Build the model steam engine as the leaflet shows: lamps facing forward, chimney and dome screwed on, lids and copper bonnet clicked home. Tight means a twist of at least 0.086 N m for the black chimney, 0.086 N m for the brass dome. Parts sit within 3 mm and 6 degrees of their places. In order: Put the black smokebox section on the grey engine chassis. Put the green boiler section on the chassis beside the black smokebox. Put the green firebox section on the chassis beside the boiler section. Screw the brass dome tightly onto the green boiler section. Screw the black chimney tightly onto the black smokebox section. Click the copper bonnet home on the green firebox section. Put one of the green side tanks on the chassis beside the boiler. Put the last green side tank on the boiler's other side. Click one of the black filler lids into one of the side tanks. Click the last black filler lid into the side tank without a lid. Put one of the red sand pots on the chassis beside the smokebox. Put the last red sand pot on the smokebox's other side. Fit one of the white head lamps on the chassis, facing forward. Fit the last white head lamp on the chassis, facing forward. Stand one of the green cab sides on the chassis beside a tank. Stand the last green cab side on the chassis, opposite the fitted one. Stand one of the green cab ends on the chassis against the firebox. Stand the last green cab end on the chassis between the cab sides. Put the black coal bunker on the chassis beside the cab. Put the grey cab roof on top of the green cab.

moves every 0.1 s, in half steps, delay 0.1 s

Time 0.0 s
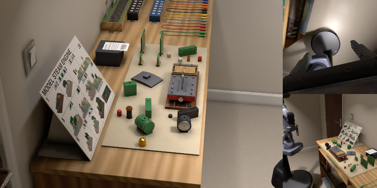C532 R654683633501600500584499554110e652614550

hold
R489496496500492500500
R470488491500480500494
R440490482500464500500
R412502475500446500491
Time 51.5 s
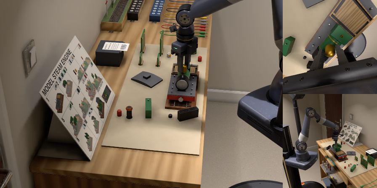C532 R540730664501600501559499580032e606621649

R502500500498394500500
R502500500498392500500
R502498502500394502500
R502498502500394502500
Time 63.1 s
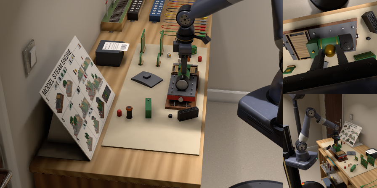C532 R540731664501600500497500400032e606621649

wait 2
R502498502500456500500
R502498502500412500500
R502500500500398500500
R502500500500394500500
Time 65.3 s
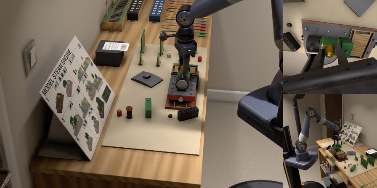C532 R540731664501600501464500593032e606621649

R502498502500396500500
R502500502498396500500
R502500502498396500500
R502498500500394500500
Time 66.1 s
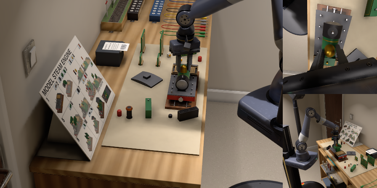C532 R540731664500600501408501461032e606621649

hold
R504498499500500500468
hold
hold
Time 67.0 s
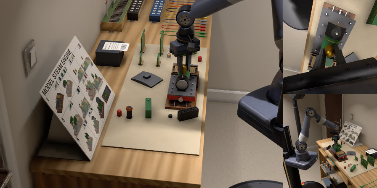C532 R540731664501600501410501457025e606621649

R502498502500608500500
R502498502500608500500
R502498502500608500500
R502498502500610500500
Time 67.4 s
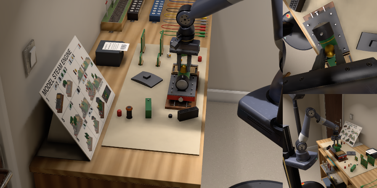C532 R540731664500600500407500536025e606621649

R502498502502608500500
R502498502502610500500
R502498502500608500500
R502500502500608500500
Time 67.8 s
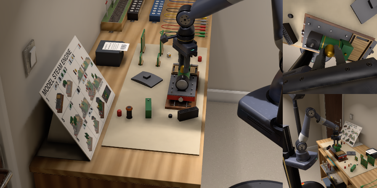C532 R540731664501600501463500593025e606621649

R502500502500608500500
R502500502500610500500
R502500502500610500500
R502500502500608500500
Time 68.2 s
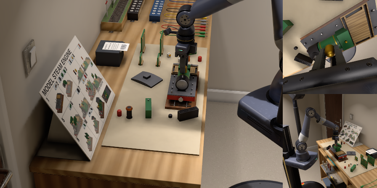C532 R540731664500600501543499590025e606621649

R502500502500612500500
R502500502500610500500
R502500502500608500500
R502500502500606498500
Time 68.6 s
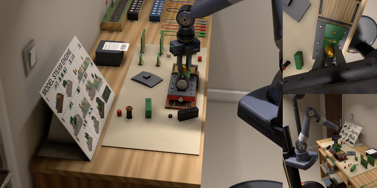C532 R540731664500600500596500528025e606621649

R502500502500608498500
R502500502502604500500
R502500502502580500500
R502500502500552500500
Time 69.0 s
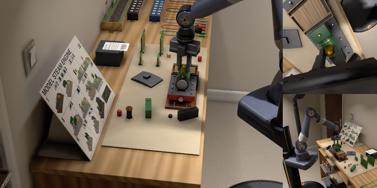C532 R540731664500600501588500453025e606621649

R502500502500540500500
R502500502500538500500
R502500502500536500500
R502500502500538500500
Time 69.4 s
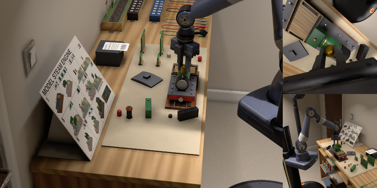C532 R540731664500600501569500428025e606621649

R502500502500538500500
R502500502500536500500
R502500502500522500500
hold
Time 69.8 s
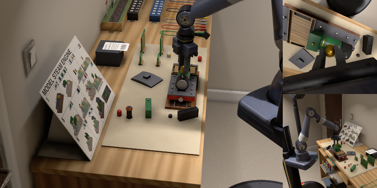C532 R540731664500600501549500413025e606621649

R502500500500502500500
hold
R502500502500502500510
R502498502500502500505
hold
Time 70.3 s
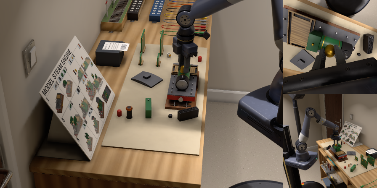C532 R540731664501600500547500412034e606621649

hold
R502496500
R502478500
R500458498500498500500
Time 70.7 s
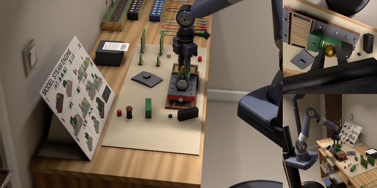C532 R540730664501600501547500412030e607621649

R490456490500486500500
R476464480500472500500
R458480469500454500500
R444492457500438500504
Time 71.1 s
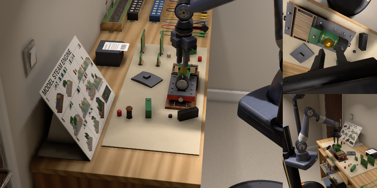C532 R537722662500600501556500417030e608620647

R436500451500430500500
R436506451498428500500
R436510451498430500500
R439514452498432500504
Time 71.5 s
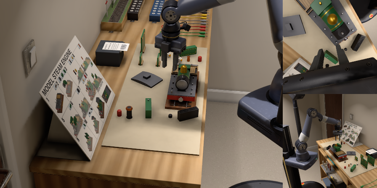C532 R524722652501600501589500454034e598625645

R436518451500430502500
R436520451500430502500
R436524451498428500500
R438528450498430500500
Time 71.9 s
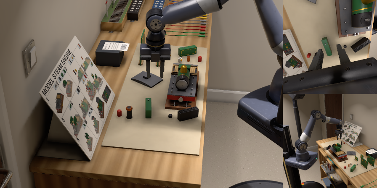C532 R507726640501600501599499512038e582635640

R436534451500430502500
R436540451500430502500
R441552454498434500500
R448560461498442502500
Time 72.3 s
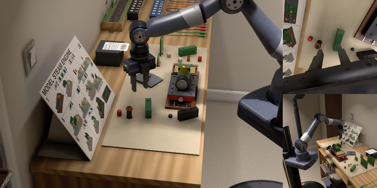C532 R495733630501600501583498556038e573644635

R467556473500462502500
R486544488500482502500
R495524497
R500506500498498500500
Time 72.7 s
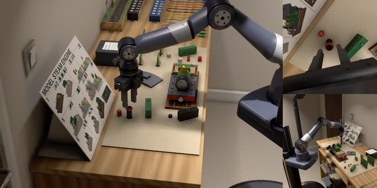C532 R486746624500600501562499578038e564656632

hold
hold
R504518501
R504534501502500502500
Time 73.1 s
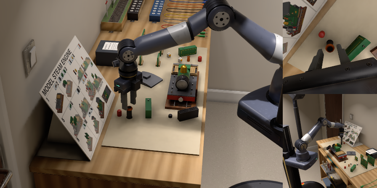C532 R486747624501600501562499579038e564656632

R502528500
R502512500500500502462
hold
hold
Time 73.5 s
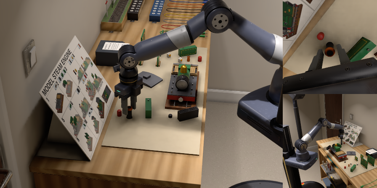C532 R486752624500600501562499579030e563658632

hold
R502494500
R504472501
R511444506500494500500
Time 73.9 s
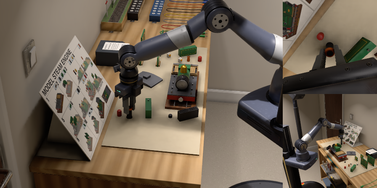C532 R486752624499600501562499579025e563658632

R531420517500482500500
R556408530500470498500
R575412541500458500500
R586424548500452500500
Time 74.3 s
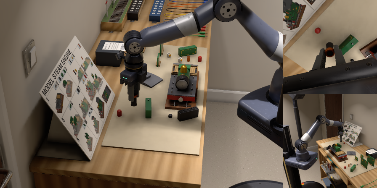C532 R493737627499600501551499586025e571646634

R594438550500448498500
R597448552500444498500
R601456555500442498500
R602464557500442498500
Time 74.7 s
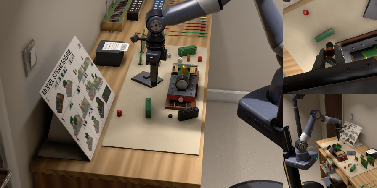C532 R512723638499600500514500599025e590629640

R602476557502442498500
R590490549502450498500
R566506537502462500500
R540516521500478500500
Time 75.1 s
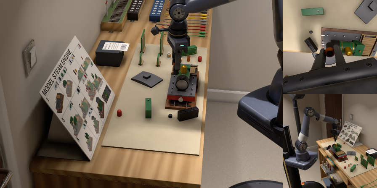C532 R533717649500600500473500596025e608620644

R520514511500490498500
hold
hold
hold
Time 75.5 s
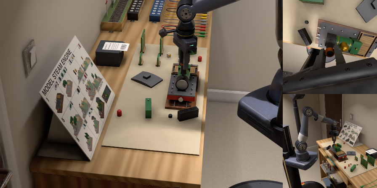C532 R539720652501600500463500593025e611619644

hold
R500504502502500502500
R498508502503500504500
R500508502
R502506502
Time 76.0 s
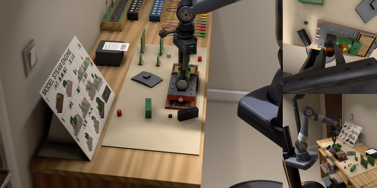C532 R538721652499600502463498593025e611619644

R502508502
R502508500
R502508500
R502506502
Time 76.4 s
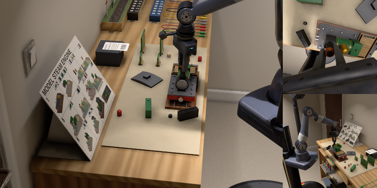C532 R538723652499600502463498593025e610619644

hold
hold
R500500502500542500500
R500500502502584500500
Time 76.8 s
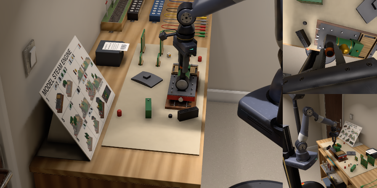C532 R538723652499600502463498593025e610619644

R500500502502598500500
R500500502500602500500
R500500502502600502500
R502500502502600500500
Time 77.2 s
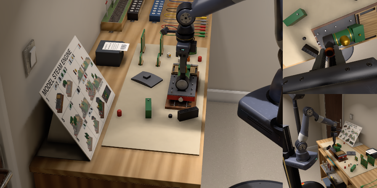C532 R538723652500600502530498595025e609620644

R502500502502602500500
R502500502502600500500
R502500502502600500500
R502500502500602500500
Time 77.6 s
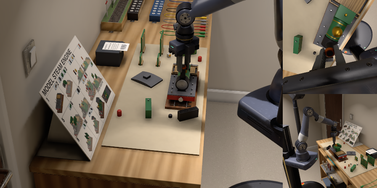C532 R538724652501600502587498549025e609620644

R502500502500602500500
R502500502500600498500
R502500502500602498500
R502500502500600500500
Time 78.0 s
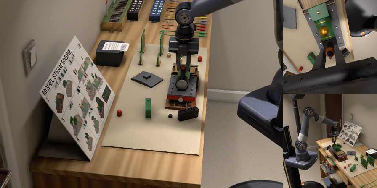C532 R538724652502600501594498466025e608620644

R502500502500600500500
R500500502500598498500
R500500502500600498500
R500500502500596500510
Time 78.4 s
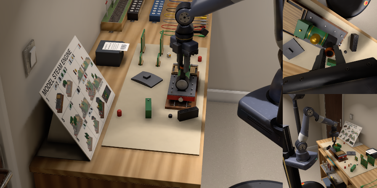C532 R538724652502600500545499411025e608620645

R500500502500560500507
hold
hold
hold
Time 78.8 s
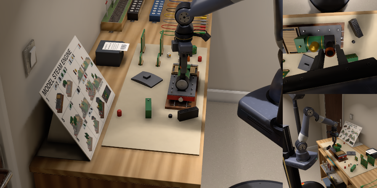C532 R538724652502600499511499401032e608620645

hold
R504498499500476500500
R504498499500452500500
R502498502500442500500
R502500502500438500500
